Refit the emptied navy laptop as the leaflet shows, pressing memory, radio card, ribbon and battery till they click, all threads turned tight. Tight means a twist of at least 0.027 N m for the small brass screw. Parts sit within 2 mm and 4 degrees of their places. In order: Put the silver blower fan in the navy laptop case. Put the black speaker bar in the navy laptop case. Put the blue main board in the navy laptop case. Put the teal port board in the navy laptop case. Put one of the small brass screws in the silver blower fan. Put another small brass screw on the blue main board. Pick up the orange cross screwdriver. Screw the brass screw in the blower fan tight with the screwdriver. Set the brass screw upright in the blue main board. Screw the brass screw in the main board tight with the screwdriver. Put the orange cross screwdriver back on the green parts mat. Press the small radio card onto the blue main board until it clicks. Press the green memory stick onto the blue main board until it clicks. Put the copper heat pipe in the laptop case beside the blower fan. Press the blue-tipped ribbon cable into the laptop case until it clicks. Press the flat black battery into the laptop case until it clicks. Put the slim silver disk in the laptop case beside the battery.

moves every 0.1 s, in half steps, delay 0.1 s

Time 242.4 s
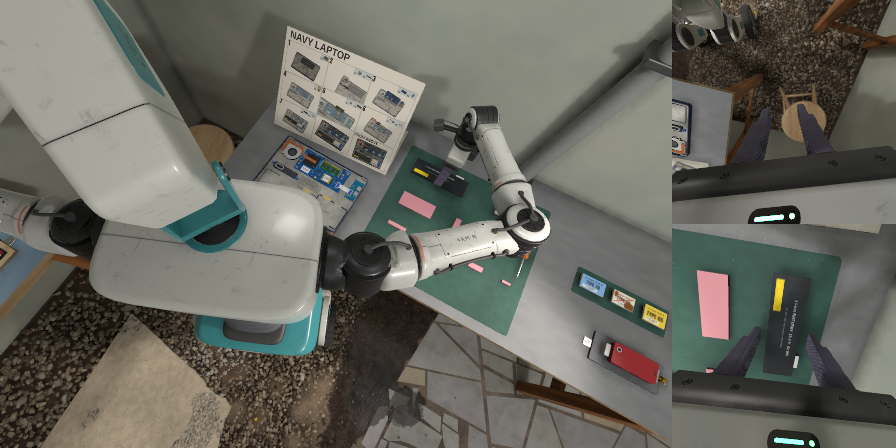C571 R590724373500600500549500587072e591642299 L365681371500600500401500511042e321635313

R498524500
R500520500
R500516500
R500512500
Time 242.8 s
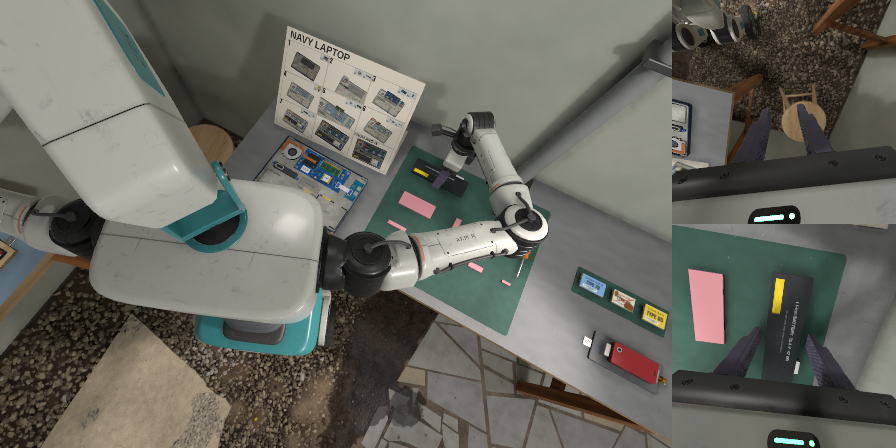C571 R590729373500600500549500587072e591644300 L365681371500600500401500511042e321635313

hold
hold
R498500500500500500476
hold
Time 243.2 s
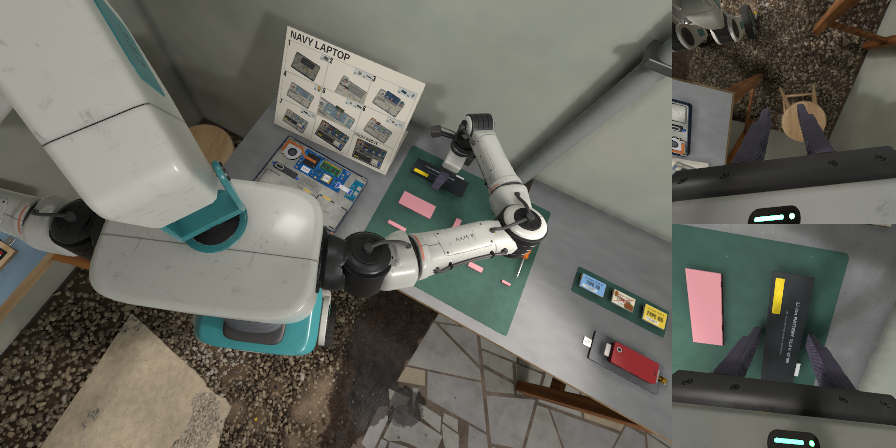C571 R590730373500600501549500587072e591644300 L365681371500600500401500511042e321635313

R500500500
hold
hold
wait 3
R500490500
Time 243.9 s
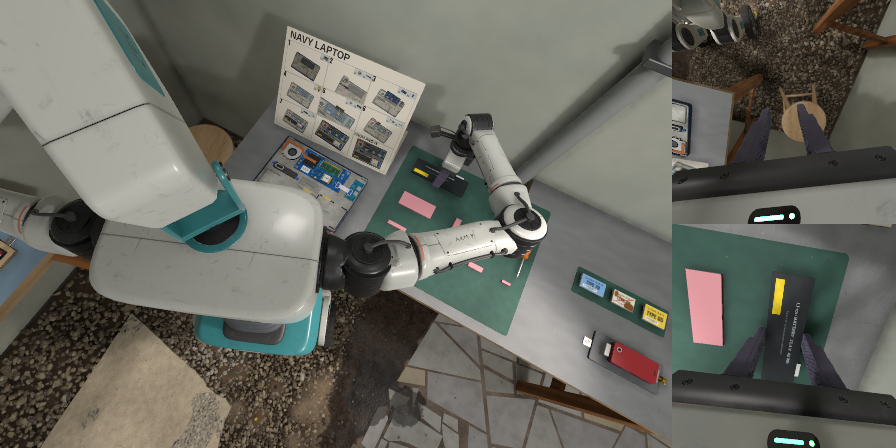C571 R590730373500600501549500587058e591644300 L365681371500600500401500511042e321635313

R500478498
R497460484
R494446462
R488456431
